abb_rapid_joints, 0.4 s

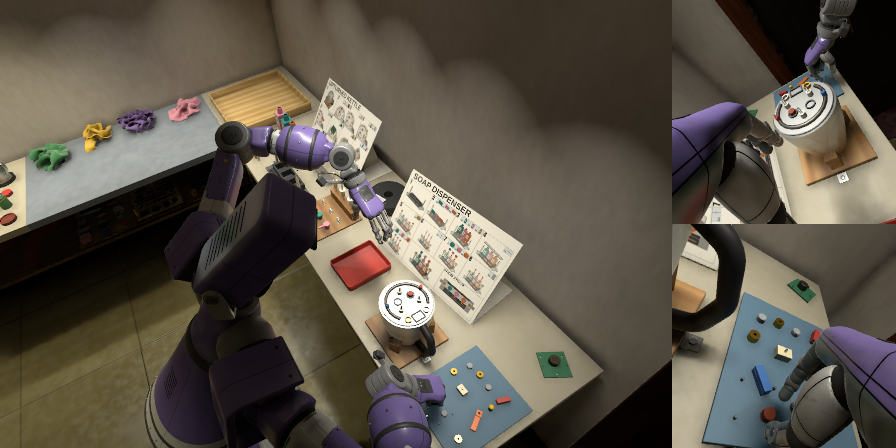R joints 100 73 -110 137 21 -74 101, 394 -260 48, 1 0 -100, 95 -32 1, 12, tips 15 28 124, 15 66 125, 6 43 74, -10 41 66. L joints -27 130 51 101 141 -52 -53, 486 149 264, 0 0 -100, -17 98 0, 96, tips 15 12 123, 21 -106 124, 4 -106 125, -13 -107 122. Torso joints 435. Base. Camera 111 -538 1151, 25 63 -74, 87 -48 -11
T_ROB_R: MoveAbsJ [100.4,72.9,-110.2,137.1,21.3,-74.3,101.2], vmax, fine, tool0;
T_ROB_R: g_MoveTo 12.1;
T_ROB_R: Set_thumb [14.8,27.6,124.1];
T_ROB_R: Set_index [15.1,66.3,125.1];
T_ROB_R: Set_middle [6.2,43.1,73.9];
T_ROB_R: Set_ring [-9.8,40.5,65.8];
T_ROB_L: MoveAbsJ [-27.1,130.2,51.0,100.5,140.6,-51.7,-52.7], vmax, fine, tool0;
T_ROB_L: g_MoveTo 96.0;
T_ROB_L: Set_thumb [15.0,12.1,123.1];
T_ROB_L: Set_index [21.1,-105.7,124.2];
T_ROB_L: Set_middle [4.0,-106.2,125.3];
T_ROB_L: Set_ring [-12.5,-106.9,121.6];
Set_torso [435.2];
Set_base [0.0,0.0,0.0];

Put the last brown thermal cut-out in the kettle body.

T_ROB_R: MoveAbsJ [100.0,72.4,-110.7,137.1,20.6,-75.0,102.8], vmax, fine, tool0;
T_ROB_R: g_MoveTo 12.0;
T_ROB_R: Set_thumb [15.0,27.9,124.2];
T_ROB_R: Set_index [14.9,65.5,125.0];
T_ROB_R: Set_middle [6.1,43.2,74.2];
T_ROB_R: Set_ring [-9.8,40.5,65.9];
T_ROB_L: MoveAbsJ [-27.2,130.2,51.0,100.5,140.6,-51.7,-52.7], vmax, fine, tool0;
T_ROB_L: Set_thumb [15.0,12.0,123.1];
T_ROB_L: Set_index [21.1,-105.6,124.2];
T_ROB_L: Set_ring [-12.6,-106.9,121.5];
Set_base [-0.1,0.1,0.0];
